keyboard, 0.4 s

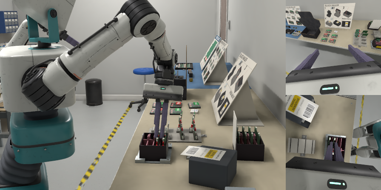R 45 394 1117, -12 95 -29, -98 -8 16, 7. L -252 158 1570, 76 61 20, 25 0 -97, 128. Base. Camera 474, -1 22 97, 100 2 0

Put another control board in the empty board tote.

R> d3 r31 w1 q1 z13
